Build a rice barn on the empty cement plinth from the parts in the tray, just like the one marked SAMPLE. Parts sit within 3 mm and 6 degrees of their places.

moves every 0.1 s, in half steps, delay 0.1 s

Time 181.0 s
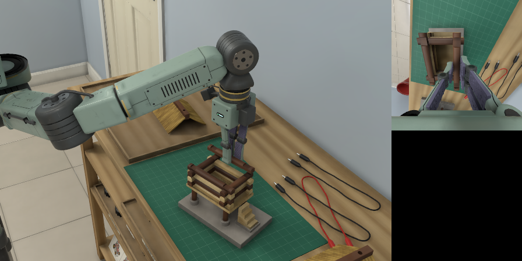C534 R523656460500600500569500573013e439625445

R500518500
R500520500
R500516500
R500512500
R500510500
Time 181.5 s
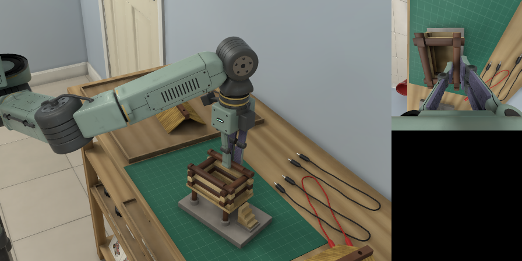C534 R523659460501600500569500573013e439627444

R500506500
hold
hold
R500502500500500500519
hold
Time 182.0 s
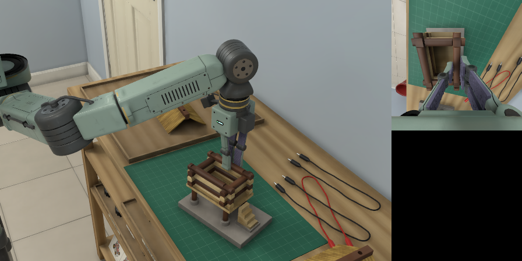C534 R523661460500600500569500573013e439628444

hold
hold
hold
hold
R500492500
R500480500
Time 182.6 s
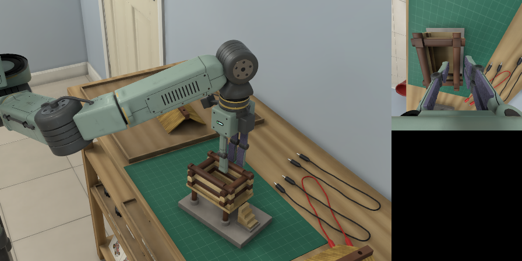C534 R523661460500600500569500573032e439628444

R499470510
R500464527
R499468554500502500500
R499480584500506500500
R497494602500508500500
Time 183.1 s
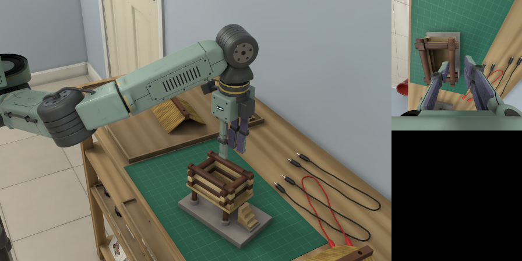C534 R523653466501600500569500572032e440624447

R497500608500508500500
R498504613500508500500
R498506613500508500500
R498508613502508501500
R498508613502508501500
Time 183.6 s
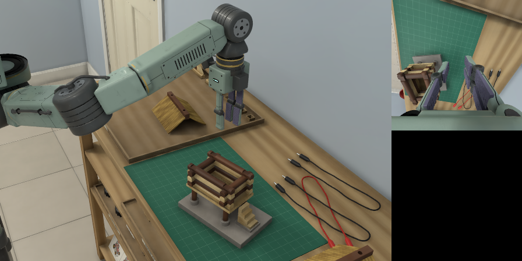C534 R522653495501600499574500567032e447622455

R496508610500506500500
R496508610500506500500
R498508613502508501500
R499508609502508501500
R498508613501508498500
